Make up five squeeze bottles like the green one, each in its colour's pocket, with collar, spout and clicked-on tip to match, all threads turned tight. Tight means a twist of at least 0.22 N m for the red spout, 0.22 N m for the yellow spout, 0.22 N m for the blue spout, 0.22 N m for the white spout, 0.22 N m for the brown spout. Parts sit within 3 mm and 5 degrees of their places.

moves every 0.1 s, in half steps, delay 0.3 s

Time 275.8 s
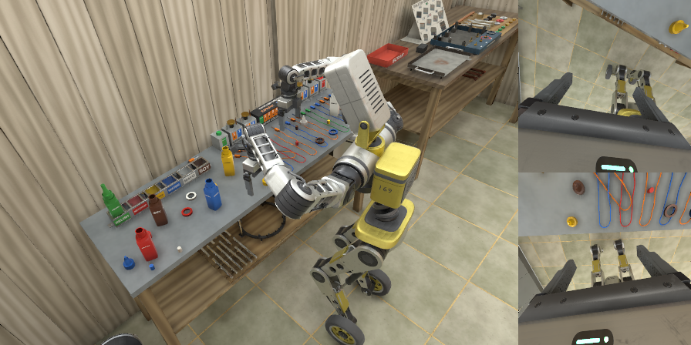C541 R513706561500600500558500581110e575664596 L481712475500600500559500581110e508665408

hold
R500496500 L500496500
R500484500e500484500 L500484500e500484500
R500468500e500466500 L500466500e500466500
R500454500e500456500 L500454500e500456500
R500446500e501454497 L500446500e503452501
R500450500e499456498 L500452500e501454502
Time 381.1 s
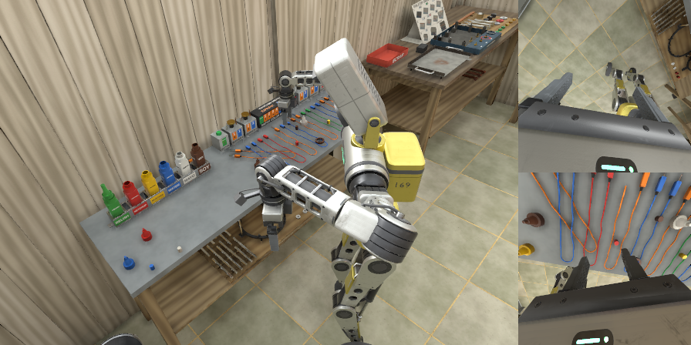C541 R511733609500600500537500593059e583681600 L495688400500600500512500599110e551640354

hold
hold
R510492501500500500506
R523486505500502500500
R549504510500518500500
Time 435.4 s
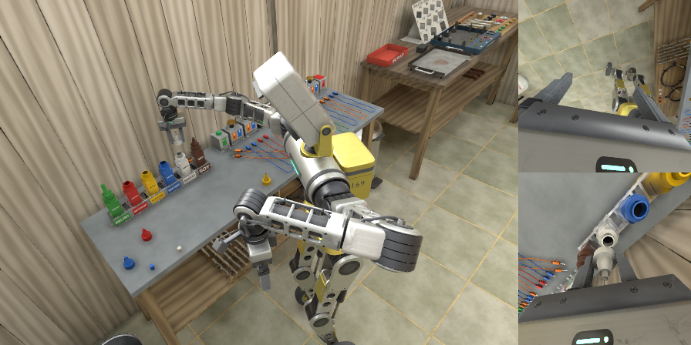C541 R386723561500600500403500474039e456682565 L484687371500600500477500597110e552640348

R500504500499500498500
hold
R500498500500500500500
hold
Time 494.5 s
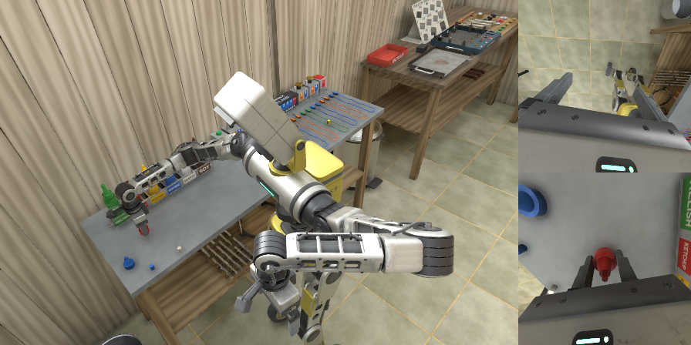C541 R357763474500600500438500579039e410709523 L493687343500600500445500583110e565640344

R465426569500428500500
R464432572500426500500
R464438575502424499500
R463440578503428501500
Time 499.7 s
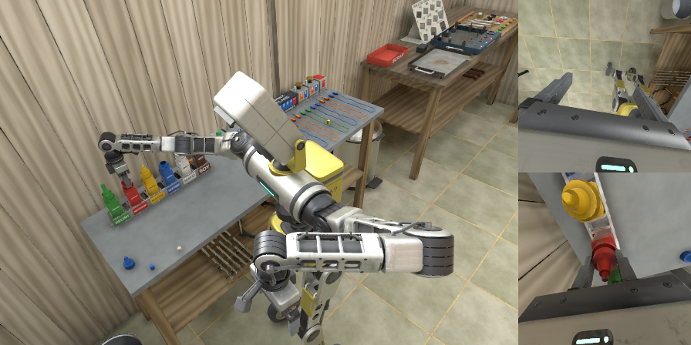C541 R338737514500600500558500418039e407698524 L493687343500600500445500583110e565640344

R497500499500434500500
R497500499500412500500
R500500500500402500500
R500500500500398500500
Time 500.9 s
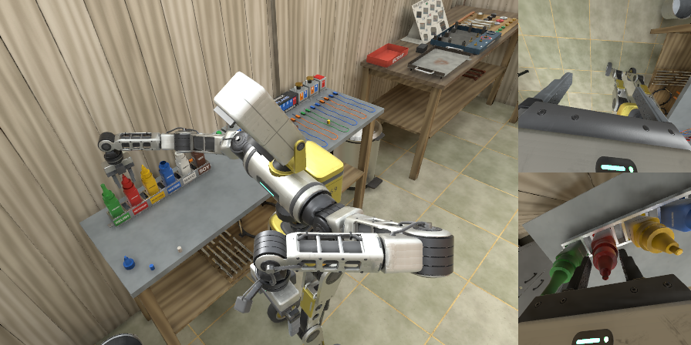C541 R337737514500600500570500572051e407695525 L493687343500600500445500583110e565640344

R500500500499398498500
R500500500499398498500
R500500500500396500500
R500500500500396500500
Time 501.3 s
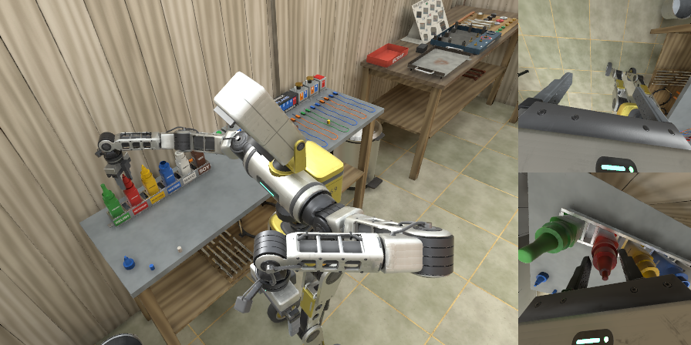C541 R337737514500600500510500600051e407695526 L493687343500600500445500583110e565640344

R500500500500398500500e504490507
R500500500500398500500
R501498502499398498500
R500500500499396498500
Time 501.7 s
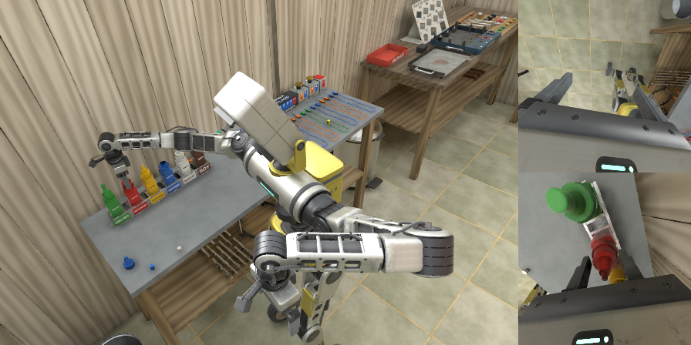C541 R337737514500600500438500579051e407694526 L493687343500600500445500583110e565640344

R499500498500398500500
R500500500500408500500
R500500500500422500481
R500500500500452500500
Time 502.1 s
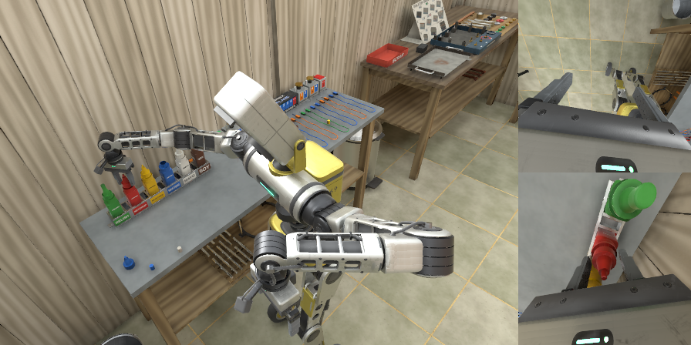C541 R337737514500600500401500514051e407693527 L493687343500600500445500583110e565640344

R500500500500480500500
hold
hold
hold
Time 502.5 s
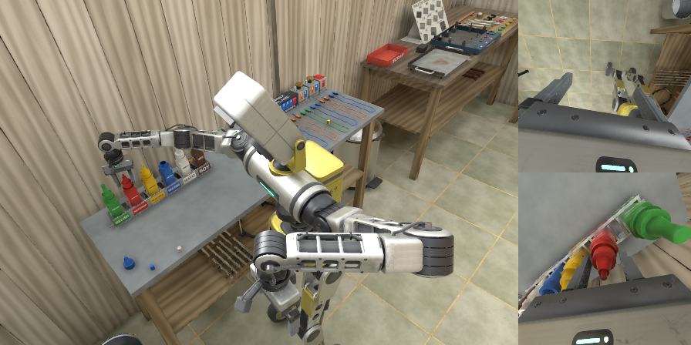C541 R337737514500600500405500468051e407692527 L493687343500600500445500583110e565640344

hold
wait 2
R500500500500534500490
R500500500500568500500
R500500500500590500500
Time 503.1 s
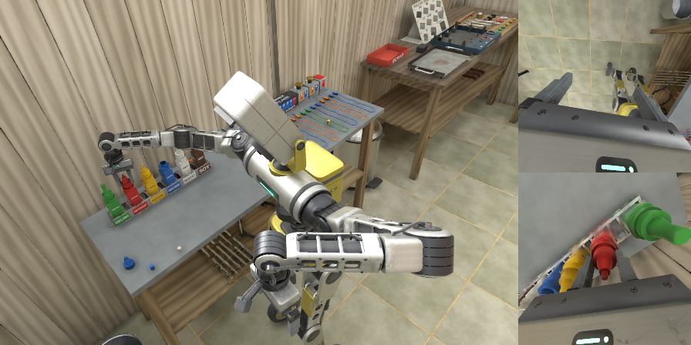C541 R337737514500600500406500467039e408692527 L493687343500600500445500583110e565640344

R500500500500598500500
R500500500500602500500e500498500
R500500500500604500500
R500500500500604500500
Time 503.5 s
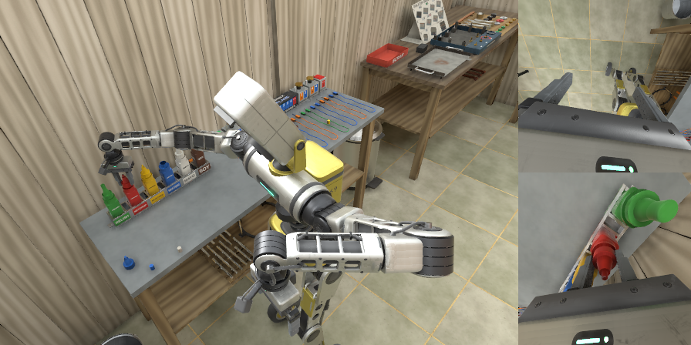C541 R337737514500600500400500508039e407693527 L493687343500600500445500583110e565640344

R500500500501604502500
R500500500501604502500
R500500500500602500500
R500500500500602500500
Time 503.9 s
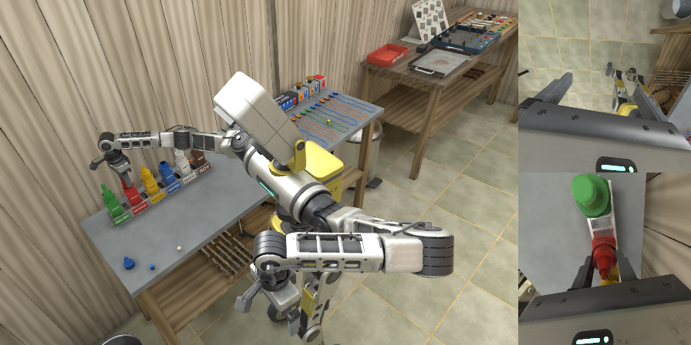C541 R337737514501600500441500581039e407693526 L493687343500600500445500583110e565640344

R500500500501604502500
R500500500501604502500
R500500500501604502500
R500500500500604500500e500500500
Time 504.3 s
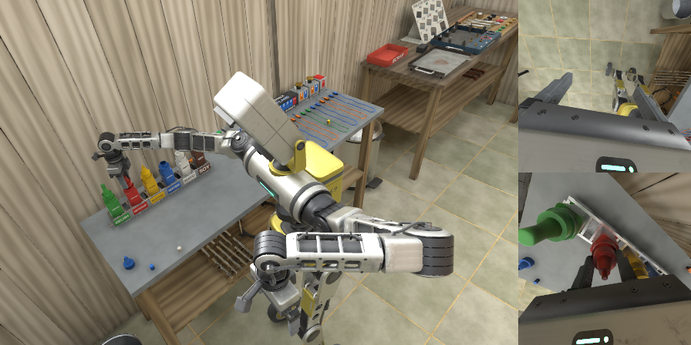C541 R337737514501600500504500600039e407694526 L493687343500600500445500583110e565640344

R500500500500602500500
R500500500501602502500
R500502500503604501500
R500500500502604499500
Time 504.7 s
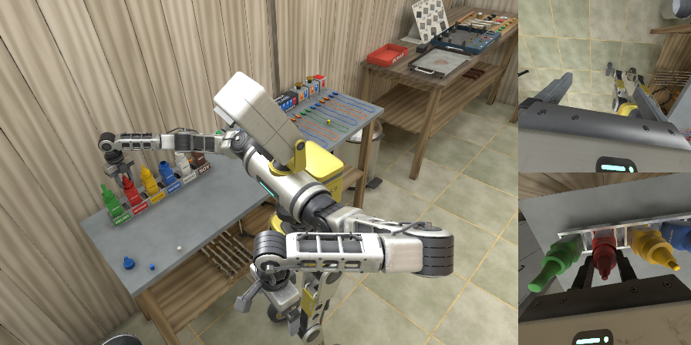C541 R337737514500600500572500569039e407696526 L493687343500600500445500583110e565640344

R498500501500604500500
R500500500500604500500
R500500500501602502500e500502500
R500500500503592501500
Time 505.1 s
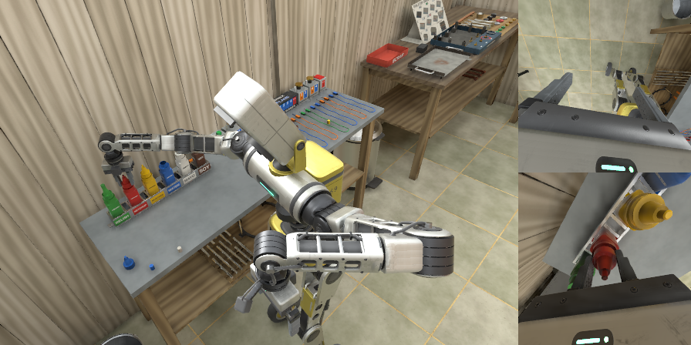C541 R337737514500600500600500490039e407697524 L493687343500600500445500583110e565640344

R500500500500578500500
R500500500500548500500
R500500500500520500511
hold
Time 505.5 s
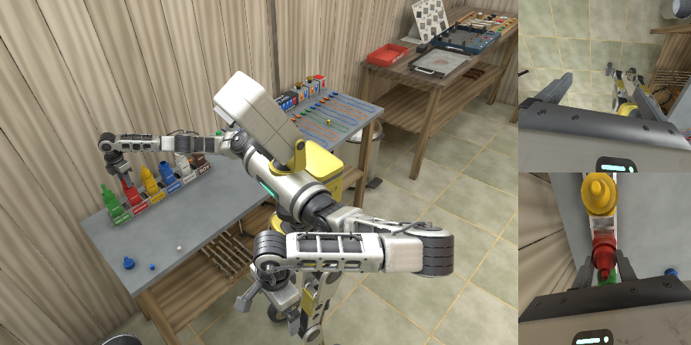C541 R337737514500600500574500433039e407698524 L493687343500600500445500583110e565639344

R500500500500494500500
R500500500500464500500
R501500502500434500500
R500500500500412500500
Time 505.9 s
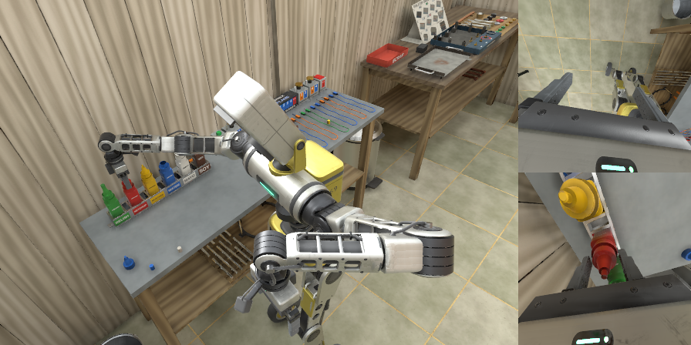C541 R337737514500600500557500418050e407698524 L493687343500600500445500583110e565640344

R500500500500402500500
R500500500500398500500
R500500500499396498500
R500500500499396498500
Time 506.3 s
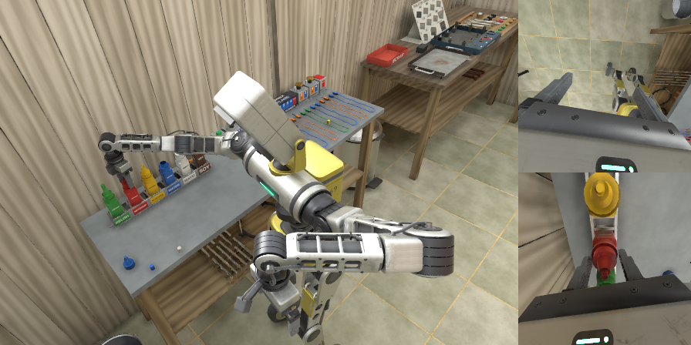C541 R337737514500600500586500449050e407698524 L493687343500600500445500583110e565640344

R500500500500398500500
R500500500500398500500
R500500500500396500500e499488507
R500500500500396500500
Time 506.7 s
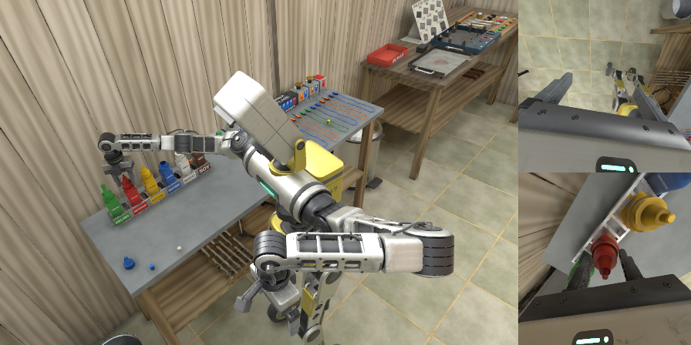C541 R337738514500600500595500532050e407696525 L493687343500600500445500583110e565640344

R500498500500398500500
R500500500499398498500
R500500500499398498500
R500500500500396500500
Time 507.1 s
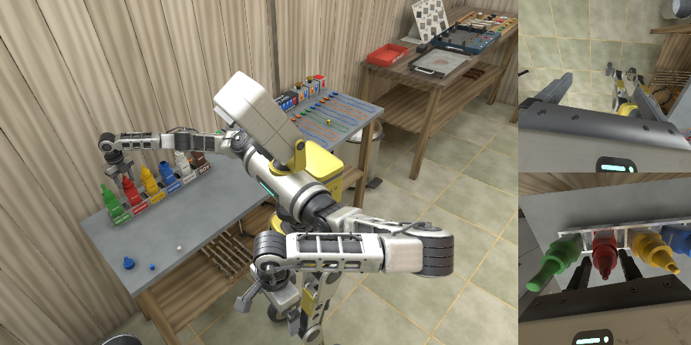C541 R337737514500600500554500584050e408695526 L493687343500600500445500583110e565640344

R500500500500396500500
R500500500500398500500
R500500500500398500500
R500500500500396500500
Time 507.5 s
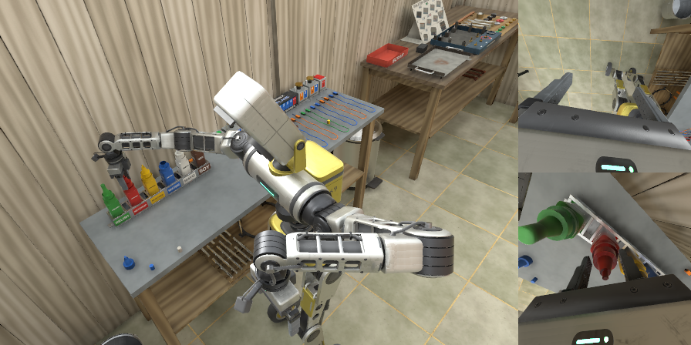C541 R337737514500600500472500596050e408694526 L493687343500600500445500583110e565640344

R500500500499396498500
R500500500499398498500
R500500500500400500500
R500500500500408500500
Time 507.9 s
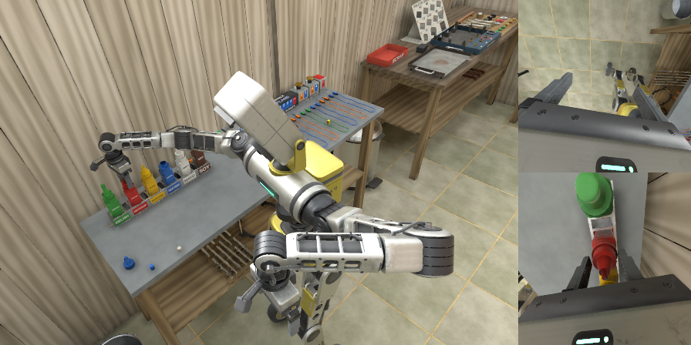C541 R337737514500600500419500558050e408694527 L493687343500600500445500583110e565640344

R500500500500422500460
R500500500500452500460e503492505
R500500500500480500460
R500500500500494500490
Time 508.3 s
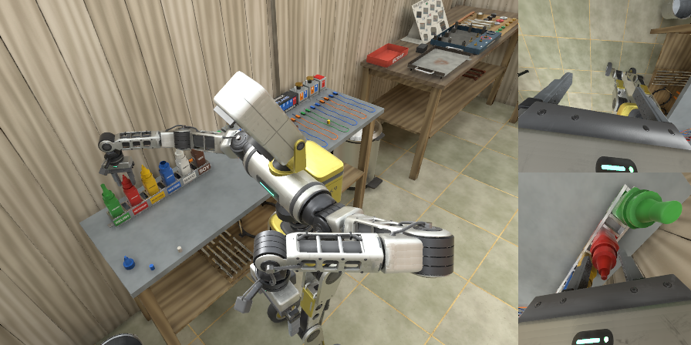C541 R337737514500600500402500482050e408693527 L493687343500600500445500583110e565640344

R500500500500498500490
R500500500500500500490
hold
hold
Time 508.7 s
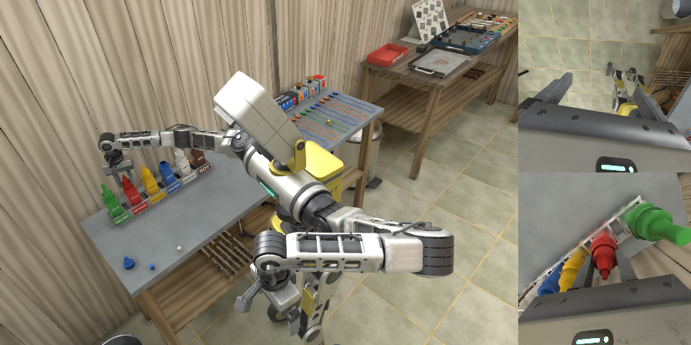C541 R337737514500600500406500467039e408692527 L493687343500600500445500583110e565640344

hold
R500500500500536500500
R500500500500572500500
R500500500500592500500
R500500500500600500500
R500500500500606500500
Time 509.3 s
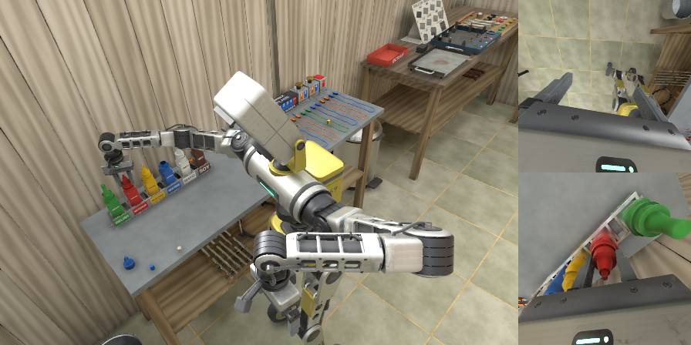C541 R337737514500600500400500492039e408692527 L493687343500600500445500583110e565640344

R500502500500602500500
R500500500500578500500
R500500500500550500500
R500500500500538500500
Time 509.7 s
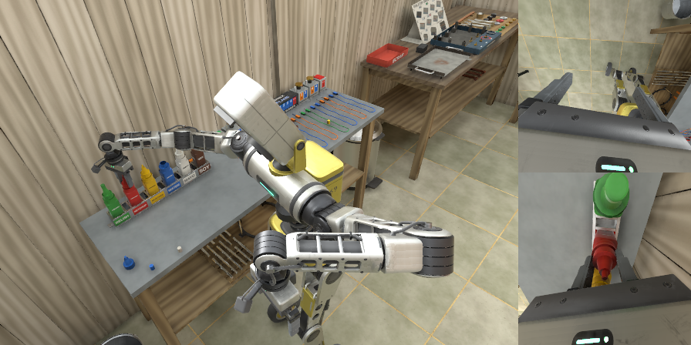C541 R337738514500600500422500562039e408694527 L493687343500600500445500583110e565640344

R500500500500536500500
R500500500500534500500
R500500500500540500500
R500500500500564500500e501498502
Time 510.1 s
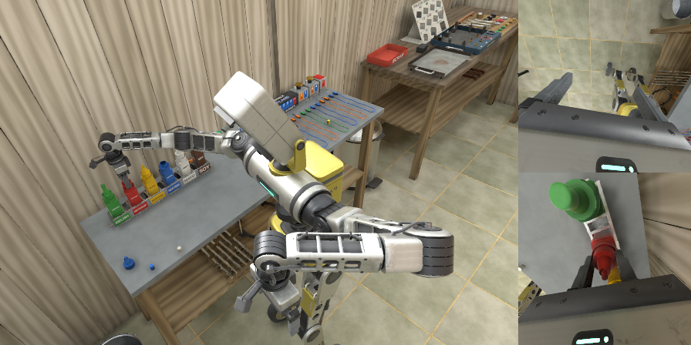C541 R337738514500600500444500583039e408694526 L493687343500600500445500583110e565640344

R500500500500590500500
R500500500500604500500
R500502500500606500500
R502502499500606500500
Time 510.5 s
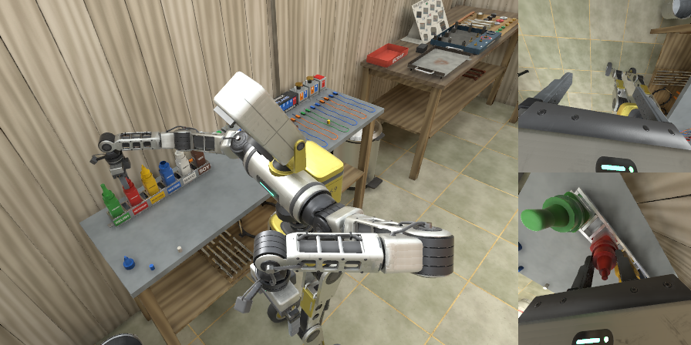C541 R337738514500600500481500598039e407694526 L493687343500600500445500583110e565640344

R500500500500602500500
R500500500500578500500
R500500500500550500500
R500500500500538500500
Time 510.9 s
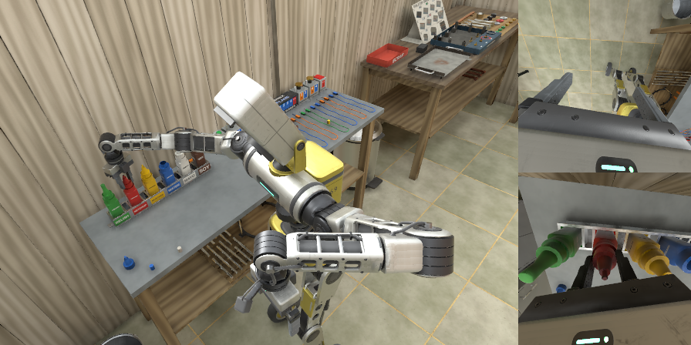C541 R337738514500600500563500578039e407696526 L493687343500600500445500583110e565640344

R499500498500536500500
R499500498500534500500
R500500500500534500500
R500500500500534500500e504498503
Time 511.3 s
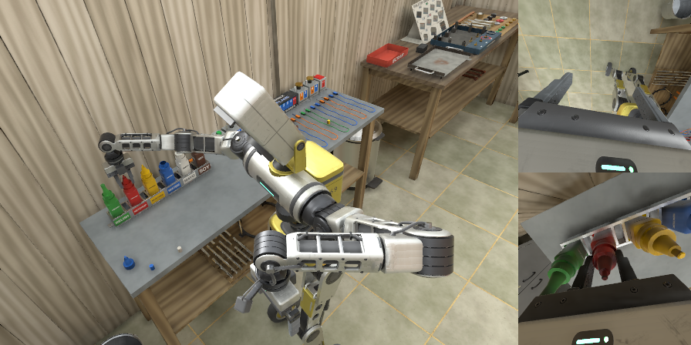C541 R337738514500600500585500553039e407696525 L493687343500600500445500583110e565640344

R500500500500536500500
R500500500500536500500
R500500500500534500500
R500500500500534500500
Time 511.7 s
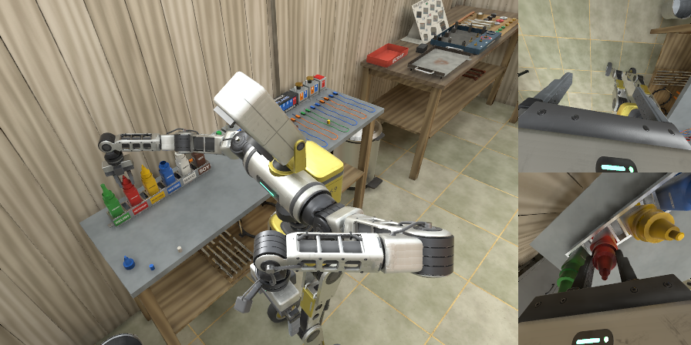C541 R337738514500600500594500533039e407696525 L493687343500600500445500583110e565640344

R500500500500538500500
R500500500501554502500
R500502500501564502500
R500500500500546500500
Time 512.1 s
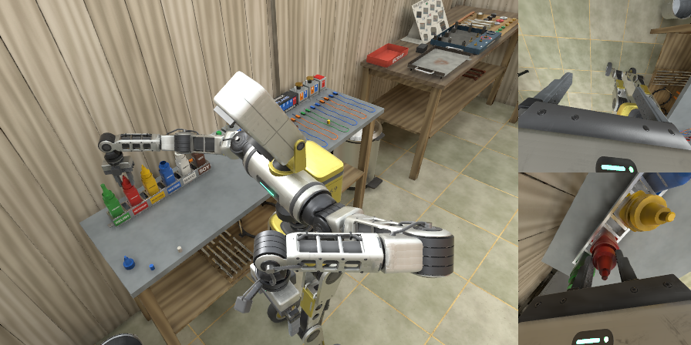C541 R337738514500600500600500503039e407697525 L493687343500600500445500583110e565640344

R500500500500522500500
R499500498500508500500
R500500500500504500500
R500500500500504500500
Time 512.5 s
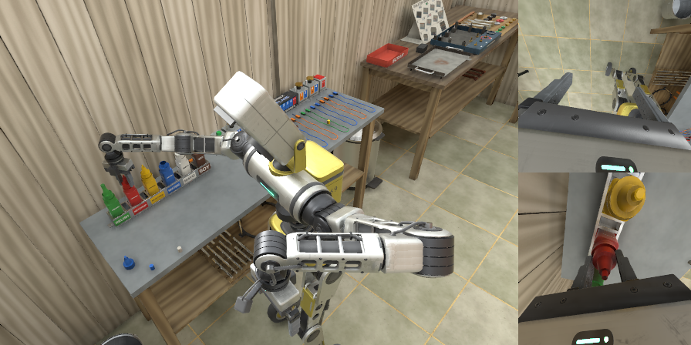C541 R337738514500600500596500471039e407698524 L493687343500600500445500583110e565640344

R500500500500508500500
R500500500500512500500
R500500500500518500500
R500500500500520500500
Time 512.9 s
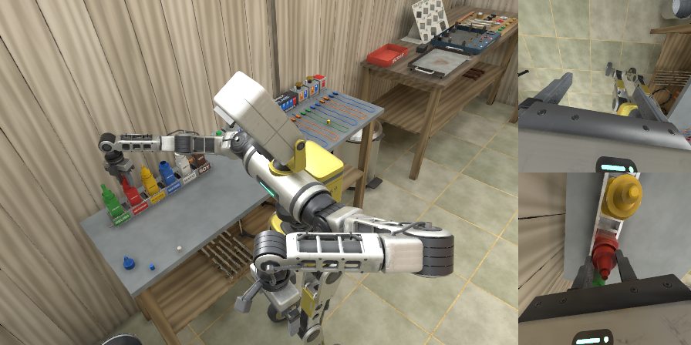C541 R337738514500600500594500467039e407698524 L493687343500600500445500583110e565640344

R499500498502520499500
R500500500500500500500
hold
hold
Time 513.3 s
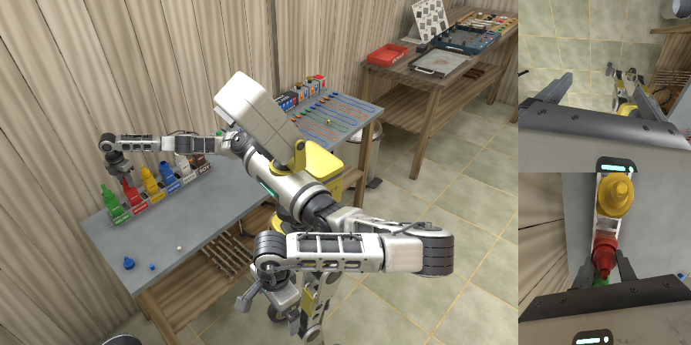C541 R338738514500600500590500456039e407698524 L493687343500600500445500583110e565640344

hold
hold
R500500500500510500500
R500500500500520500500
R499500498500524500500
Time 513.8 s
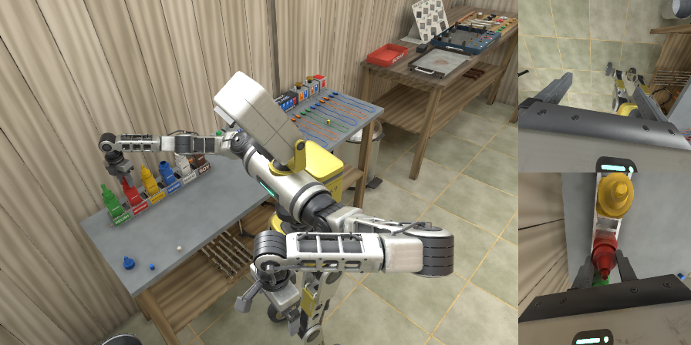C541 R338738514500600500591500458039e407698524 L493687343500600500445500583110e565640344

R500500500500524500500
R500500500500518500500
R501500502
hold
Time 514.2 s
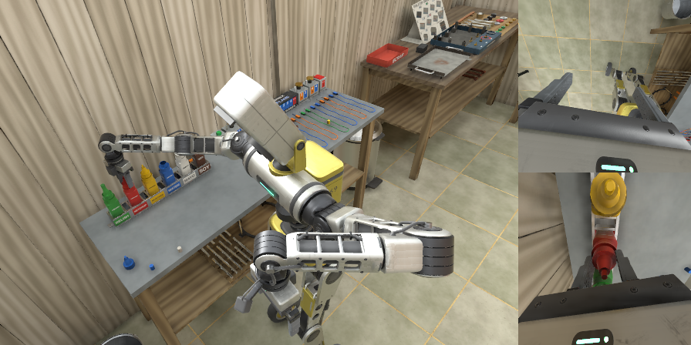C541 R337738514500600500585500447040e407698524 L493687343500600500445500583110e565640344

hold
R501500502500504500511
hold
hold
hold
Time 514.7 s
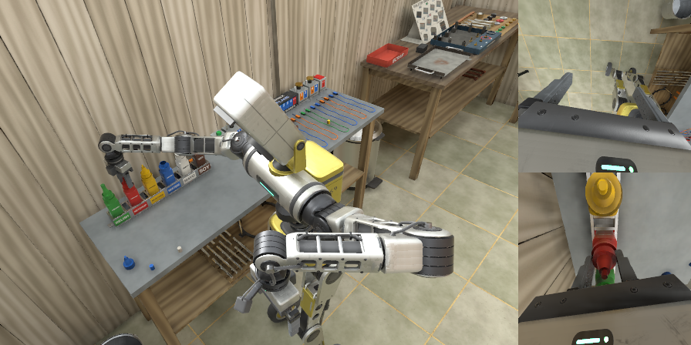C541 R337738514500600500583500444039e407698524 L493687343500600500445500583110e565640344

hold
hold
R499484498
R499464498500498500508
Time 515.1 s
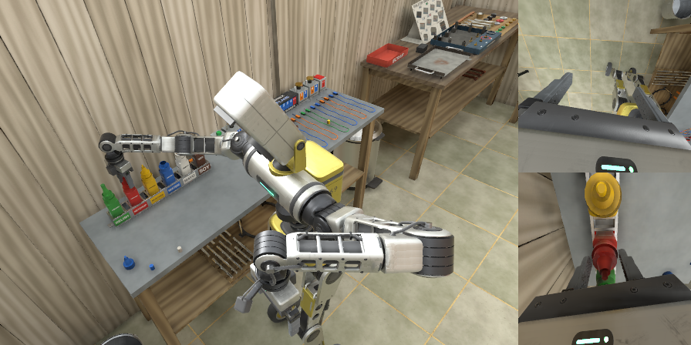C541 R338738514500600500582500442050e407698524 L493687343500600500445500583110e565640344

R502436495500494500500
R504420486500486500500
R507438459500464500500
R513472431500442500500
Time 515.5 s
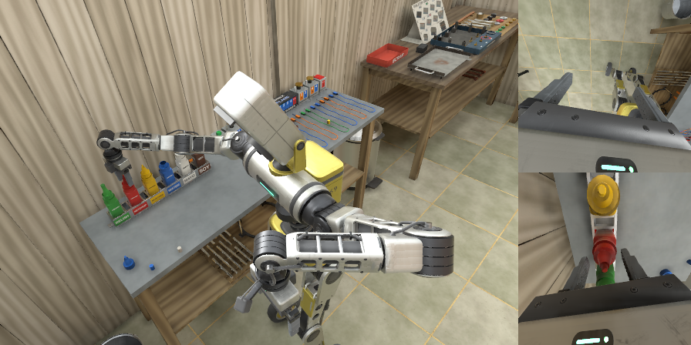C541 R337733514500600500582500443058e407697524 L493687343500600500445500583110e565640344

R515506419500430500500e496502493
R514528422500428500500e500508496
R513534429500430500500e500514491
R513534429500428500500e496516484
